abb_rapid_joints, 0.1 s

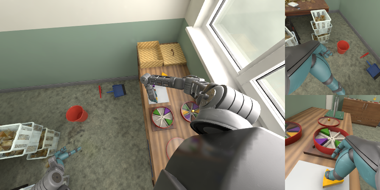R joints 6 44 -24 73 69 -105 -111, 268 -425 74, -37 -23 -90, -54 84 0, 28, tips 14 17 124, 15 76 126, 6 43 74, -10 40 66. L joints 4 18 -10 107 20 -72 63, 537 195 230, 9 -58 -81, -81 -52 28, 96, tips 15 12 123, 21 -106 124, 4 -106 125, -13 -107 122. Torso joints 546. Base. Camera 192 -52 909, 22 -37 -90, -86 -52 0
T_ROB_R: MoveAbsJ [5.6,43.7,-23.9,72.7,69.2,-105.1,-110.9], vmax, fine, tool0;
T_ROB_R: g_MoveTo 27.6;
T_ROB_R: Set_thumb [14.4,17.1,124.3];
T_ROB_R: Set_index [15.1,75.9,125.7];
T_ROB_R: Set_middle [6.3,43.4,73.9];
T_ROB_R: Set_ring [-9.7,40.4,65.9];
T_ROB_L: MoveAbsJ [4.0,18.3,-10.0,107.4,19.7,-72.0,63.3], vmax, fine, tool0;
T_ROB_L: g_MoveTo 96.0;
T_ROB_L: Set_thumb [15.0,12.0,123.1];
T_ROB_L: Set_index [21.1,-105.6,124.2];
T_ROB_L: Set_middle [4.0,-106.2,125.3];
T_ROB_L: Set_ring [-12.6,-106.9,121.5];
Set_torso [546.3];
Set_base [0.0,0.0,0.0];

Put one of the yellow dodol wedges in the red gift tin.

T_ROB_R: MoveAbsJ [10.4,42.6,-27.6,67.8,65.7,-104.8,-118.7], vmax, fine, tool0;
T_ROB_R: Set_thumb [14.5,17.0,124.3];
T_ROB_R: Set_index [15.0,75.7,125.6];
T_ROB_R: Set_middle [6.3,43.5,74.1];
T_ROB_R: Set_ring [-9.7,40.4,66.0];
T_ROB_L: MoveAbsJ [3.9,18.3,-10.0,107.5,19.8,-72.0,63.2], vmax, fine, tool0;
